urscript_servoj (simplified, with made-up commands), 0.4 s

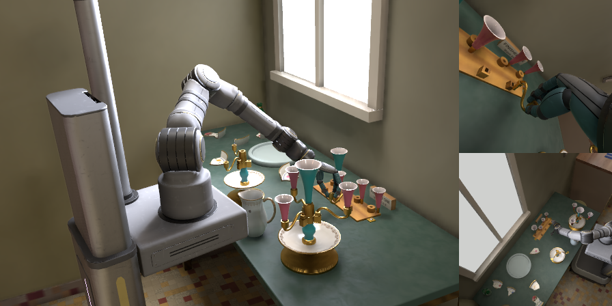R joints -55 64 -46 101 -22 23 88, 531 6 83, -2 -30 -95, 76 -63 18, 7, tips 11 31 105, 19 47 105, 2 53 108. Torso joints 566. Base. Camera -328 -958 761, 44 81 -38, 86 -50 -7
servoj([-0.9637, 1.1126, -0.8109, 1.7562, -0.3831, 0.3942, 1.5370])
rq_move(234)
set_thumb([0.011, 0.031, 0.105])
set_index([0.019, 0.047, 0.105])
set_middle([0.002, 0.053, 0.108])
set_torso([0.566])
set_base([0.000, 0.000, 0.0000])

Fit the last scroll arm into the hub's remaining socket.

servoj([-0.7598, 0.8905, -0.6075, 1.6911, -0.3916, 0.6191, 1.1321])
rq_move(255)
set_thumb([0.012, 0.038, 0.103])
set_index([0.018, 0.045, 0.105])
set_middle([0.003, 0.048, 0.107])
